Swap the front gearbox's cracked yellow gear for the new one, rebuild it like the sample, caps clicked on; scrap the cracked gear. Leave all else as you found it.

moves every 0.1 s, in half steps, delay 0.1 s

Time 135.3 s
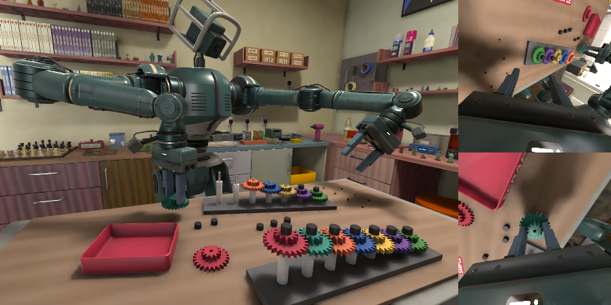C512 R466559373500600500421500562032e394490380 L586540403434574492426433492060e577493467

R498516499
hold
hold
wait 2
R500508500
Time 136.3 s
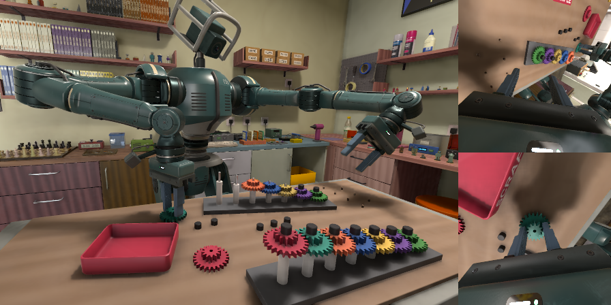C512 R466565373500600500421500562032e393492380 L586540403434574492426433492060e577493467

hold
hold
R500498500
R500488500
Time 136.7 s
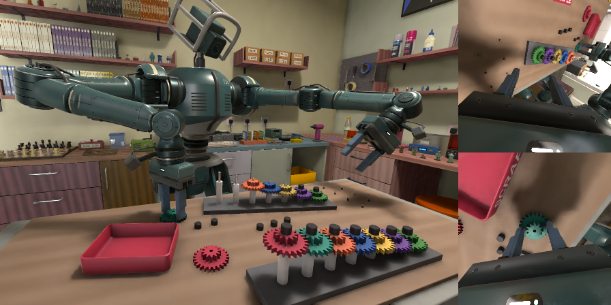C512 R466566373500600500421500562046e394493380 L586540403434574492426433492060e577493467

R504472502
R520454506
R538442514
R558440522e552476480
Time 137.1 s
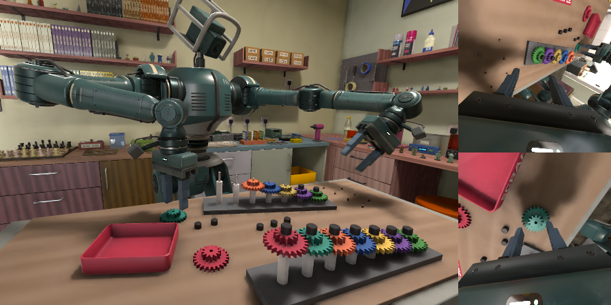C512 R469558374500600500421500562046e394491379 L586540403434574492426433492060e577493467

R571442525e570472476
R579446527
R581452527
R581458530
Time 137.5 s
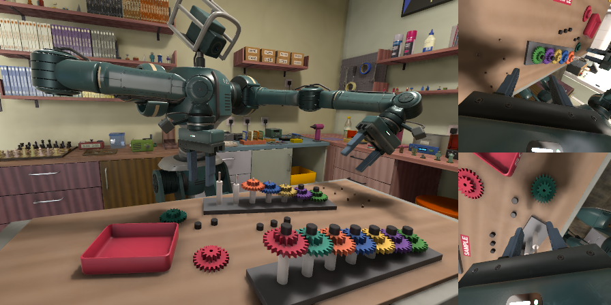C512 R485546380500600500421500562046e408486375 L586540403434574492426433492060e577493467

R583462531
R588470531
R589482530500500500500e591480504
R582502528e585494507
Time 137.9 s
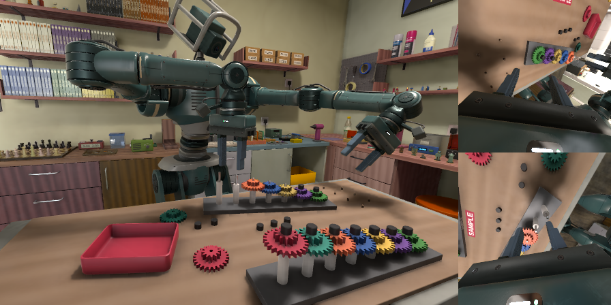C512 R503539387500600500421500562046e427482373 L586540403434574492426433492060e577493467

R569522524e570508508
R540530515
R515528506
R504516502 L498500499
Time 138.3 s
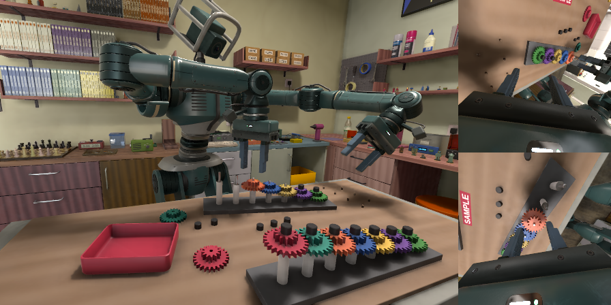C512 R516543391499600500421500562046e443482374 L586540403434574492426433492060e577493467

hold
hold
hold
R500516500
R501530498
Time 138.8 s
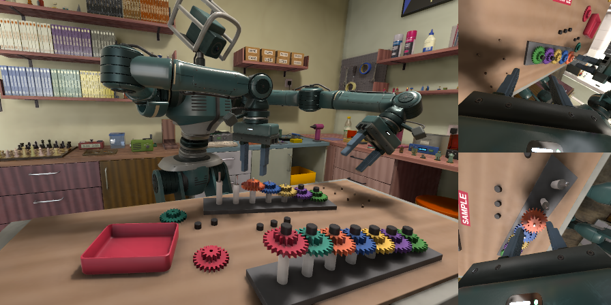C512 R516544391500600500421500562046e443483374 L586540403434574492426433492060e577493467

R500536500
R500532500
R500520500
hold
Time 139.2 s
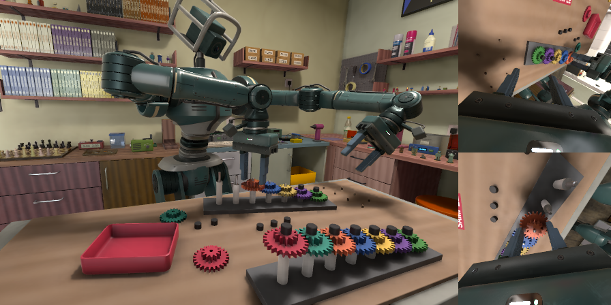C512 R516552391500600500421500562046e444487374 L586540403434574492426433492060e577493467

R500500500
R500500500500500500460
R500500500500500500460
R500500500500500500460
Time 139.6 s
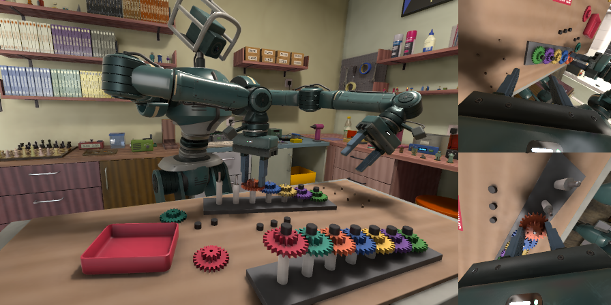C512 R516552391500600500421500562037e444487374 L586540403434574492426433492060e577493467

R500500500500500500467
R500498500
R500486500
R500472500
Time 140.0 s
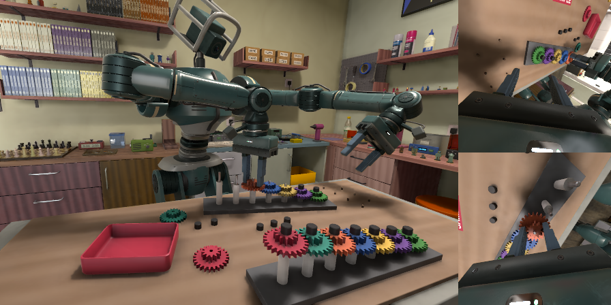C512 R516552391500600500421500562032e444487374 L586540403434574492426433492060e577493467

R499456497
R496448491
R487462461
R476484430
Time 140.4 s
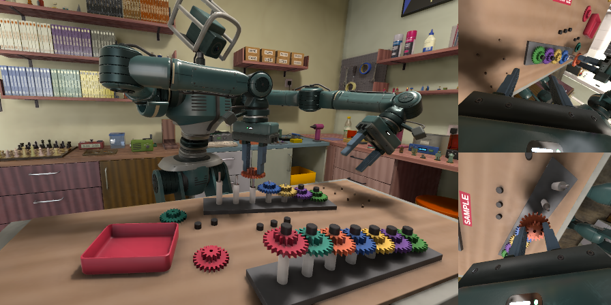C512 R515542389500600500421500562032e443483374 L586540403434574492426433492060e577493467

R470514416
R470538411
R471552414
R472556417
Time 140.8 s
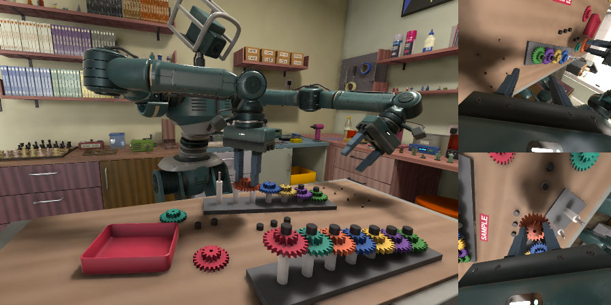C512 R508548368500600501421499562032e434487373 L586540403434574492426433492060e577493467

R475558425498500499500
R477558433
R485546456
R493532476
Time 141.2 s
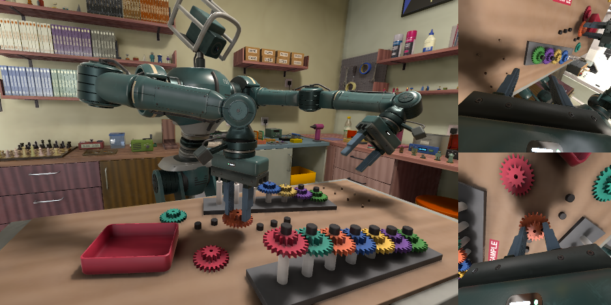C512 R503559355500600501421499562032e432492372 L586540403434574492426433492060e577493467

R499516490
hold
R500498500
hold
hold
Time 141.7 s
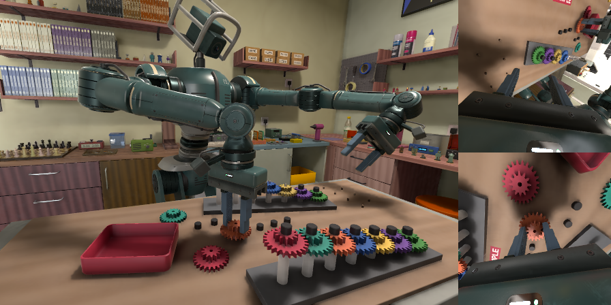C512 R503562353500600500421500562032e432494373 L586540403434574492426433492060e577493467

hold
R500508500
R500518500
R500522500
R500516500500500500514
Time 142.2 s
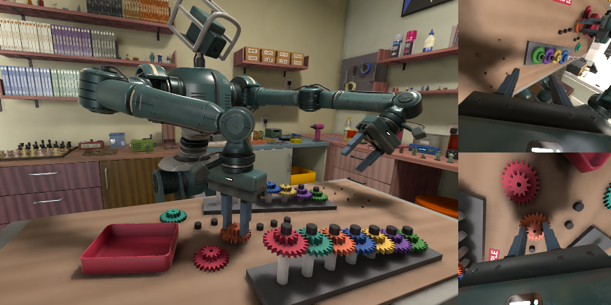C512 R503565353500600500421500562032e432495373 L586540403434574492426433492060e577493467

R500508500
hold
hold
hold
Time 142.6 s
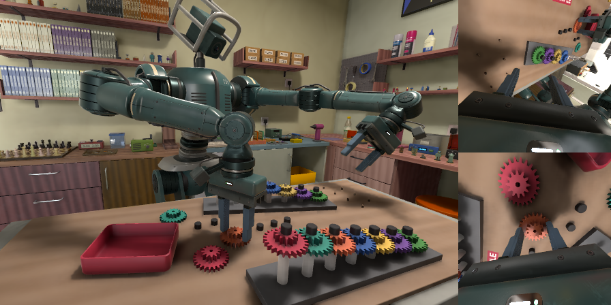C512 R503566353500600500421500562046e432496373 L586540403434574492426433492060e577493467

R502488501
R503474504
R510456519e501470498
R521444536e509466500 Le502496501
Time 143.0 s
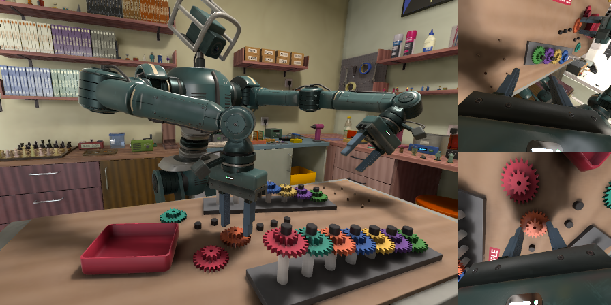C512 R503562354500600500421500562046e432494373 L586540403434574492426433492060e577493467

R534442555
R543448568
R546458575
R549462578
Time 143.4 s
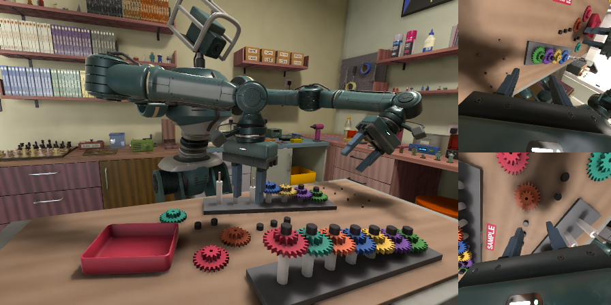C512 R511550367500600500421500562046e436488373 L586540403434574492426433492060e577492467

R547468577
R549474578
R548486576
R541500567
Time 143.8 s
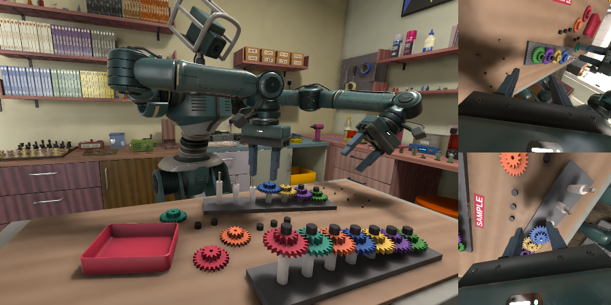C512 R522544384500600500421500562046e446485375 L586540403434574492426433492060e577492467

R528512545
R515518522
R505514507
hold
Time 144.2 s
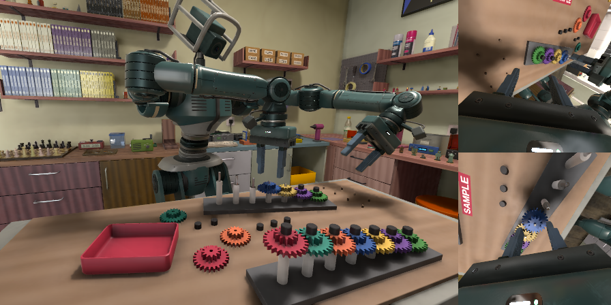C512 R527546392500600500421500562046e454485378 L586540403434574492426433491060e577492467

hold
hold
R498516499
R498530499
R498534499
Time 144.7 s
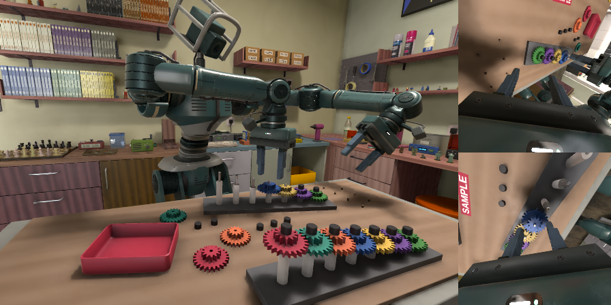C512 R527548392500600500421500562046e454486377 L586540403434574492426433492060e577492467

R500530500
R500520500
hold
hold
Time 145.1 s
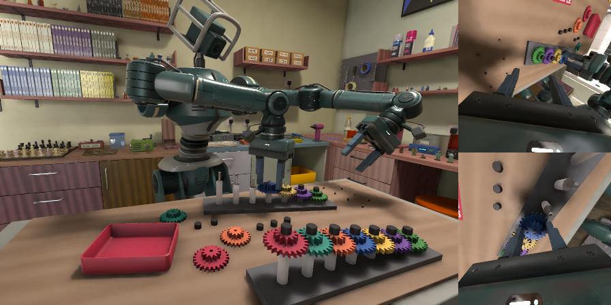C512 R527554392500600500421500562046e454490377 L586540403434574492426433491060e577492467

R500500500500500500460
R500500500500500500460
R500500500500500500460
R500500500500500500467
